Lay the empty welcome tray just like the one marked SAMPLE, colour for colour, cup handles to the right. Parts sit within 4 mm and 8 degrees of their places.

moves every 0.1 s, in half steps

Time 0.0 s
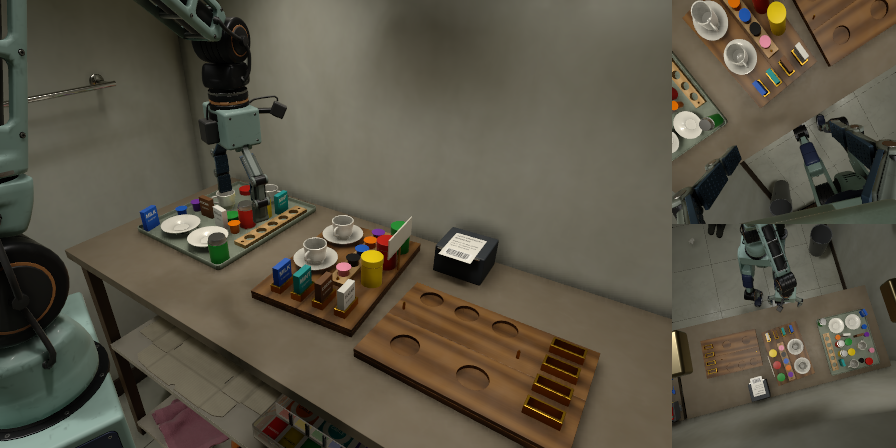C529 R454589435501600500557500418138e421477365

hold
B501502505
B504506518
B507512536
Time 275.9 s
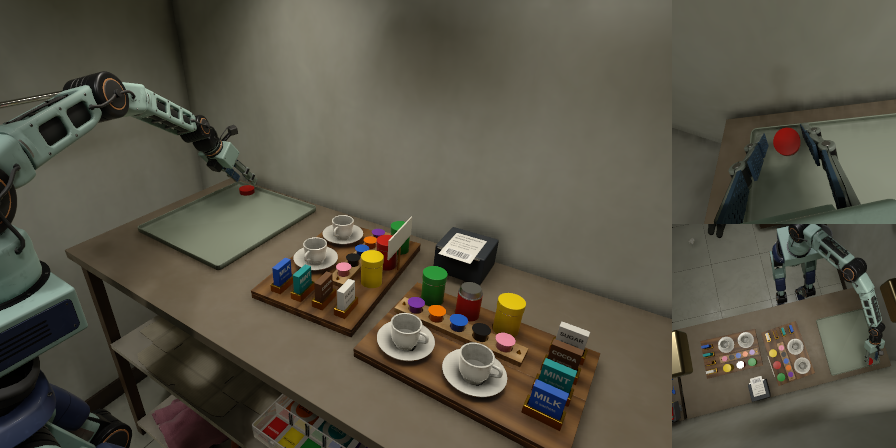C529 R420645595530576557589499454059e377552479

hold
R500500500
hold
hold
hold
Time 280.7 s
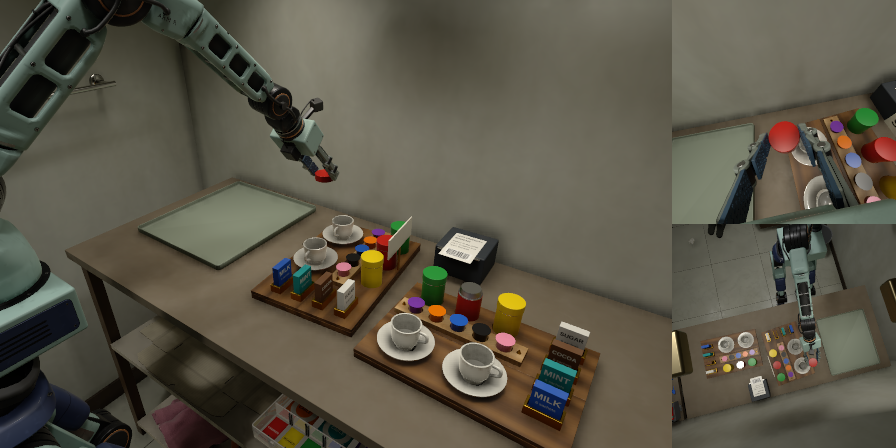C529 R490606512535576554585499447050e422499418

R572500419500502500500
R572502419500502500500
R570502421500502500500
R570500421500504500500
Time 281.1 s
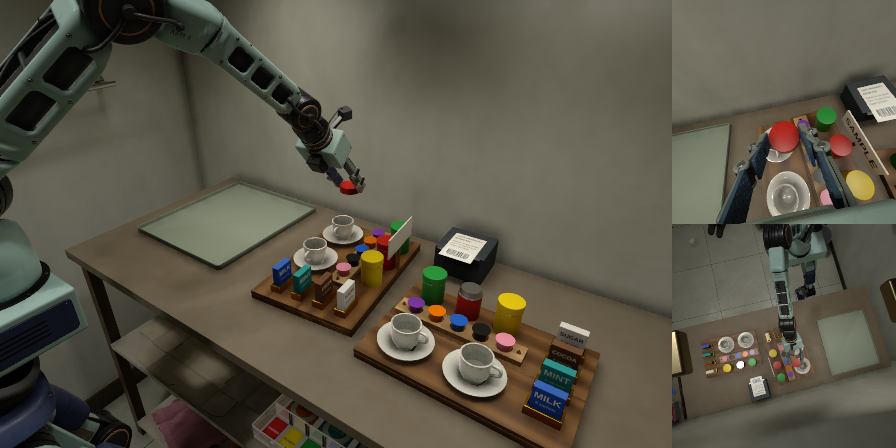C529 R506606494536576554584499446050e431503403

R570500421
R572498419500502500500
R572500419500502500500
R570500421500504500500
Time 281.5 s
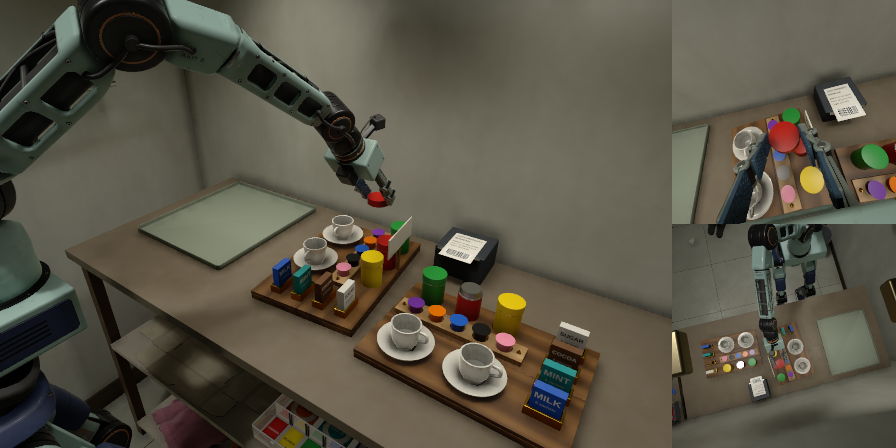C529 R521606476536577553583499444050e436509390

R570500421
R570500421501504498500
R572500419
R572502419
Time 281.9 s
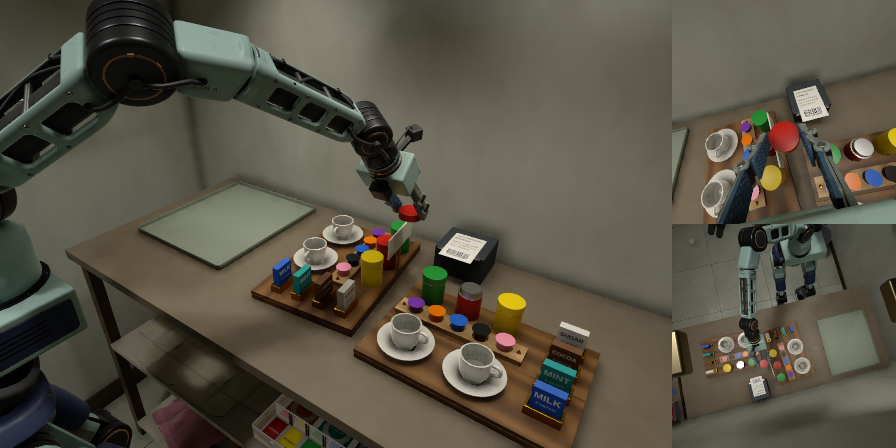C529 R536606459538577552581499442050e441516380

R573506418500502500500
R572516419500504500500
R569526425
R563544433500504497500
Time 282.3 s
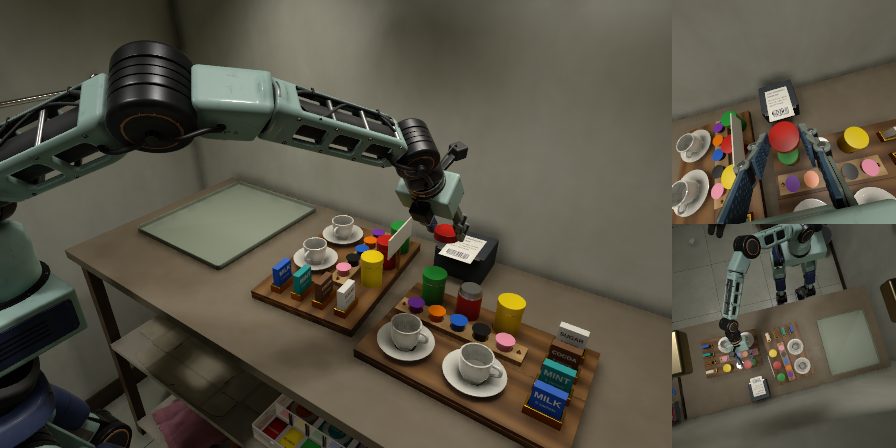C529 R552609441538577552581500441050e447529375

R555560439
R541570456
R526570475500502500500
R512554492
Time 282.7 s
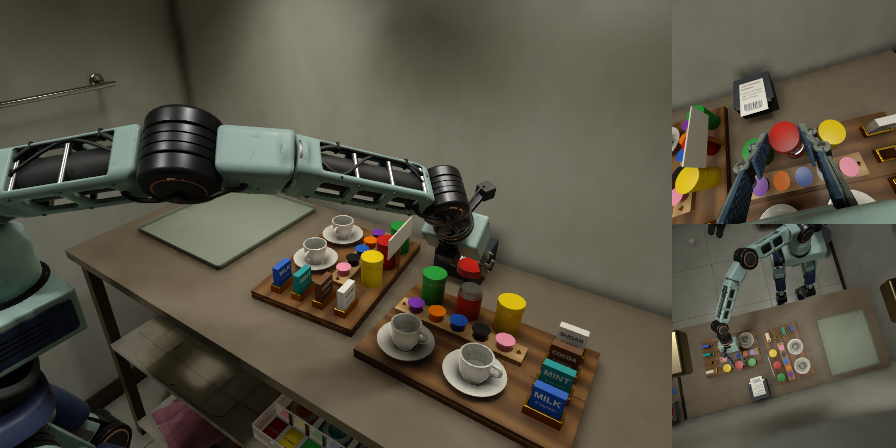C529 R561624431539577551580500440050e452545374

R504534495
R500516497
R500506500
hold
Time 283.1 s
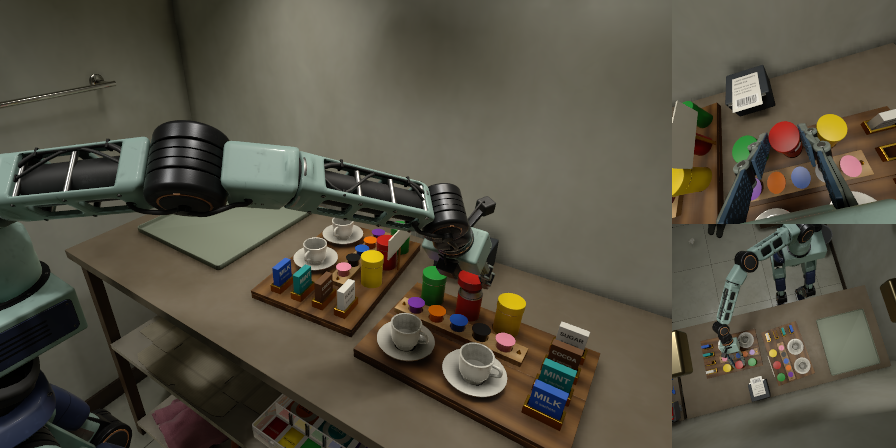C529 R561628430539577551579499439050e452548374

hold
hold
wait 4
R503506500
R506516499
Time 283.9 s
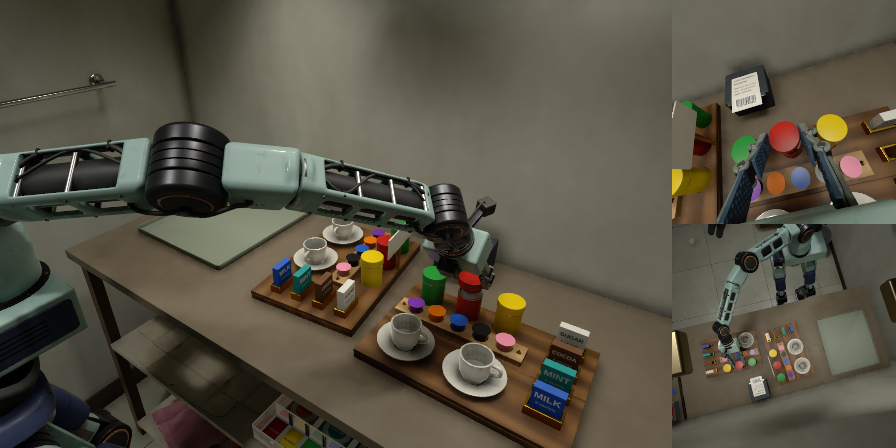C529 R562629430539577551579499439050e452548375

R504528501
R502536501
R500528500
R499522502
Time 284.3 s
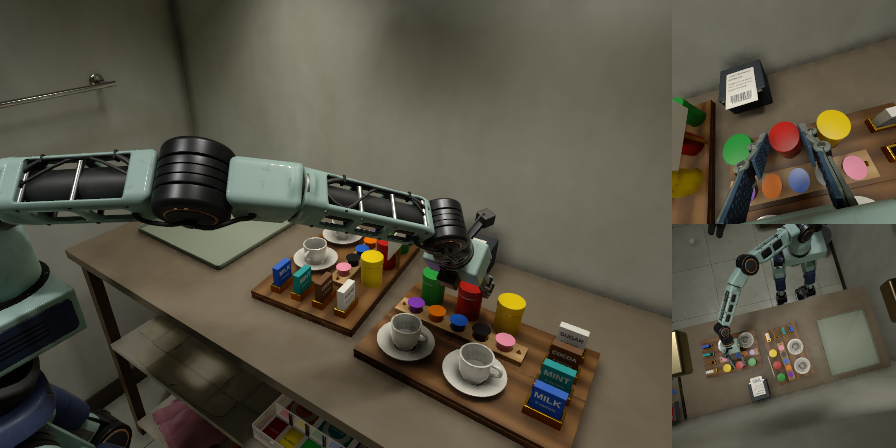C529 R562634430540576551579499439050e453552375

R500516500
hold
hold
R499508502
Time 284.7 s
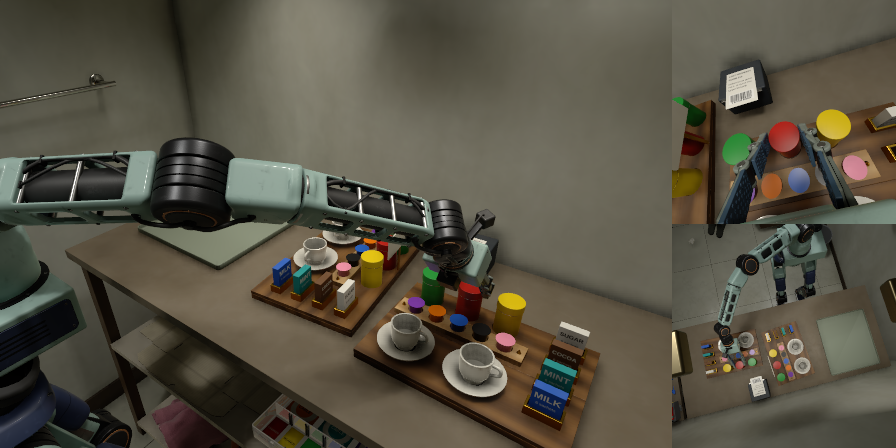C529 R562634430540576551579499439050e453553375

R499502502499500502510
R499500502499500502508
hold
hold
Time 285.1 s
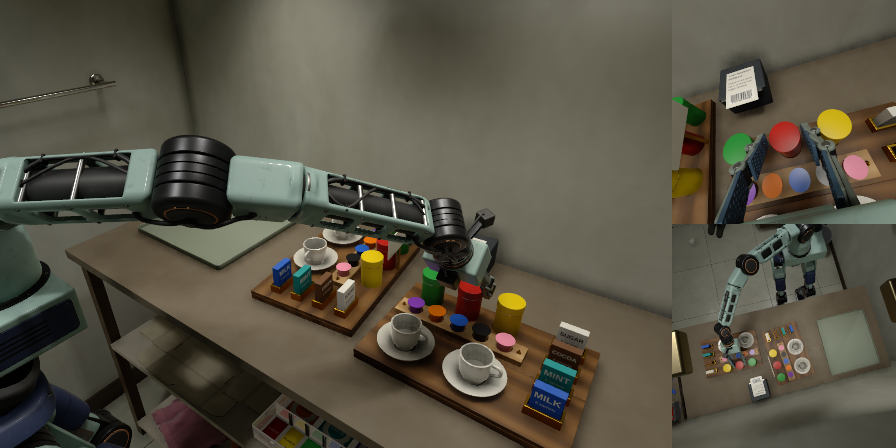C529 R562634430539577551579499439058e453552375

hold
R500496500
R500490500
R498476499
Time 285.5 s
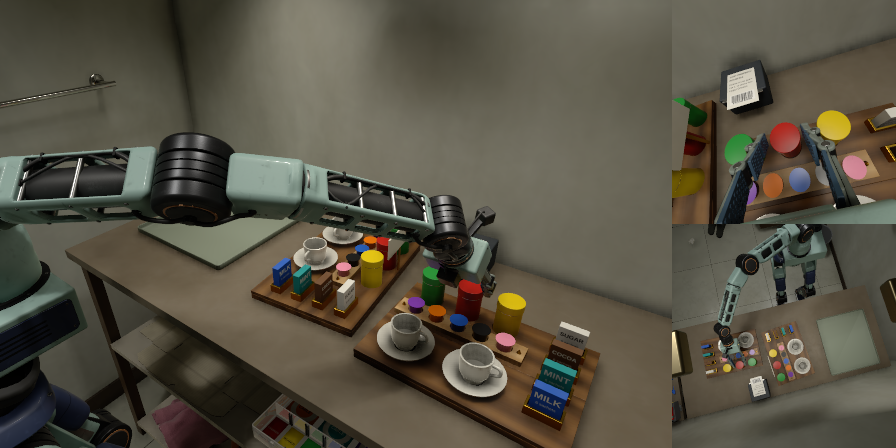C529 R562633430539577551579499439058e453551375

R496462499
R490438497499500502500
R480424496497500503500e483438486
R462416492493500505500e474420481
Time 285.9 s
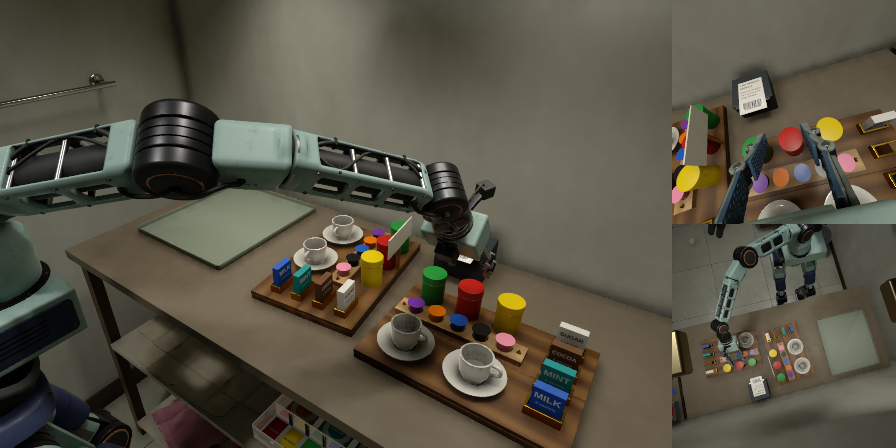C529 R559619430539578550579499439058e451541373

R444420490491500508540
R426432486488500508540
R413450483487500510540
R406468479485498511540
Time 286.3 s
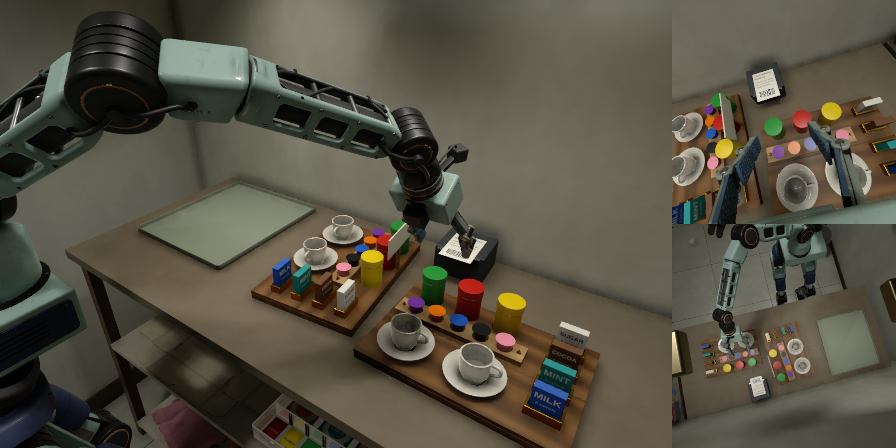C529 R542605426535584542579498439089e441520370

R403482480486498514540
R398492479484500516540
R397498477483500514528
R395502476484498513500
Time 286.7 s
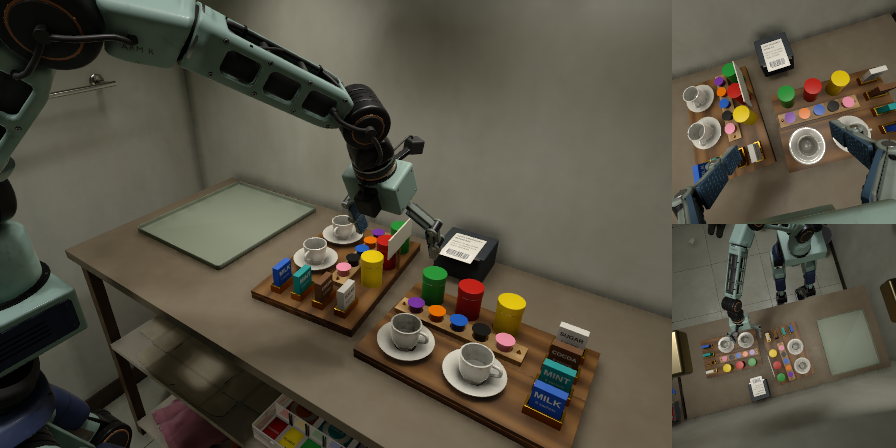C529 R521603422527591532579498439138e429503370

R397504477486498514500
R397504477484500516500
R398502479483500514500
R396502479484500513500
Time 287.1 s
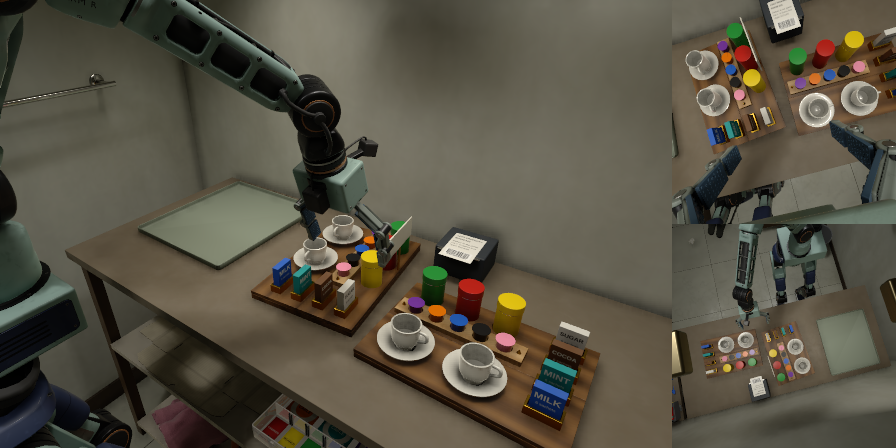C529 R499603417518596522579499439138e417492374

R397502477484500513500
R398502479483500514500
R398502479483498514500
R398502479486498514500
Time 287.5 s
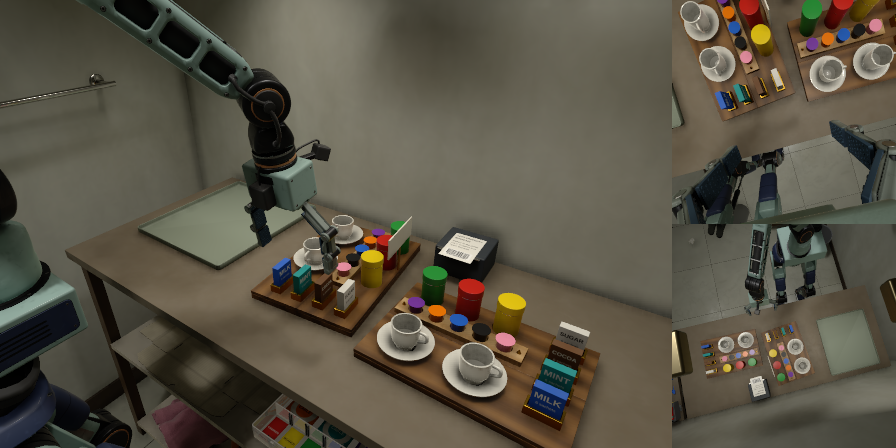C529 R476604413510599510579498439138e404483379

R401502478486500514500
R410504480486500514500
R425504485488500511500
R446504490491500508500
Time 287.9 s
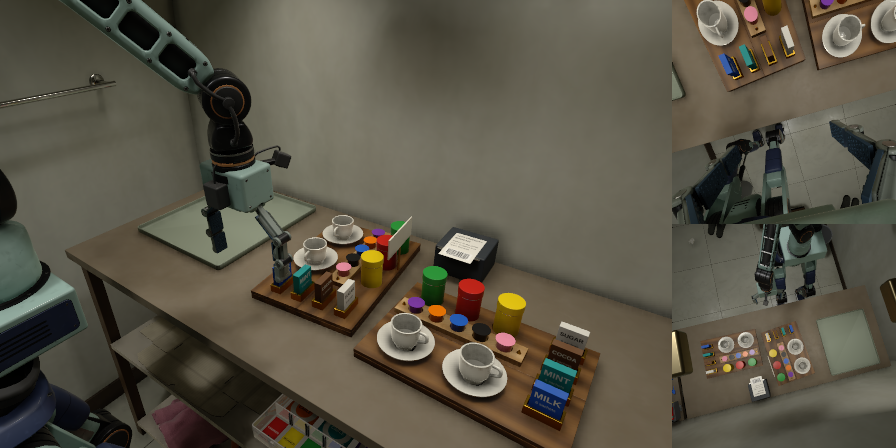C529 R458604409502600501579499439138e393478384

R467504493493500505500
R484504497
hold
hold
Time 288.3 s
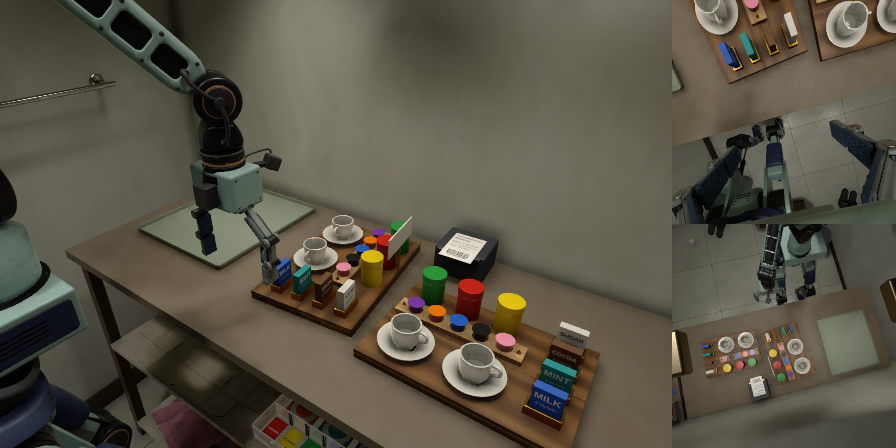C529 R455605408501600499579499439138e391477385

hold
hold
hold
hold
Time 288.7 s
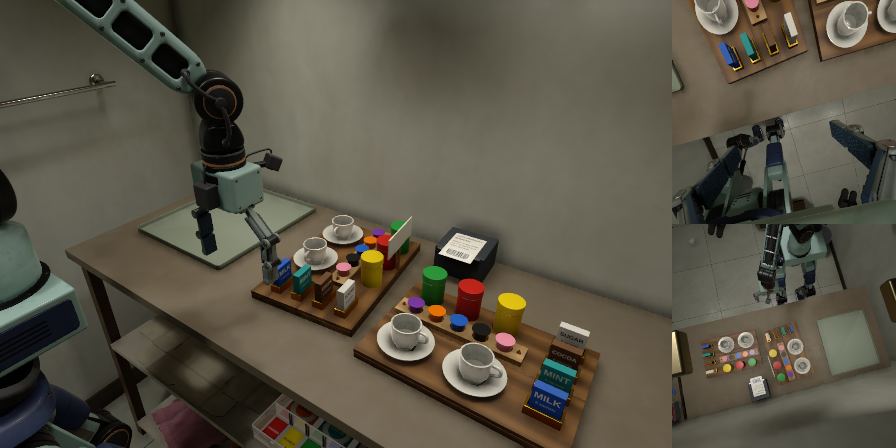C529 R455605408501600499579499439138e391477385

hold
hold
hold
hold
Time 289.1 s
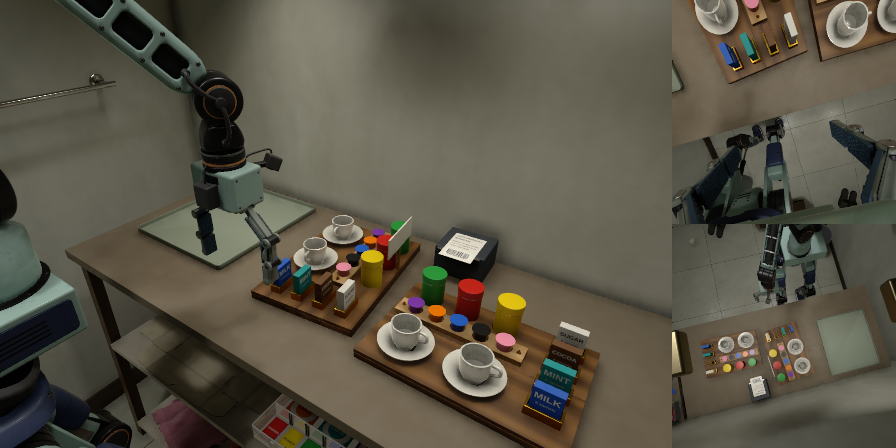C529 R455605408501600499579499439138e391478385

done
